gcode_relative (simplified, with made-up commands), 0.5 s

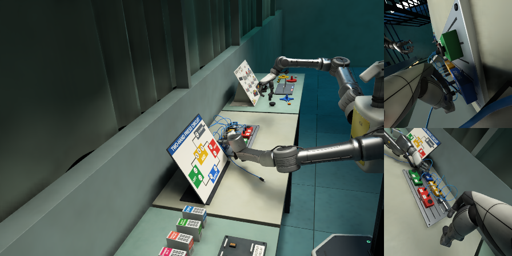R 502 -623 214, 1 0 -100, 94 34 1, 12, tips 16 30 122, 18 71 124, 7 47 80, -11 43 72. L 788 -258 73, 81 -50 -31, 52 85 0, 0, tips 18 -40 123, 20 -59 124, 7 -49 68, -11 -46 60. Base. Camera 636 1443 899, 17 -90 -40, -99 -14 -8

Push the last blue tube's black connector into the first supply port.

T2 G91 G1 X0.4 Y0.4 Z-10.8
T2 M100 (thumb) 0.9 -4.7 -2.4
T2 M100 (index) 1.4 4.1 -2.3
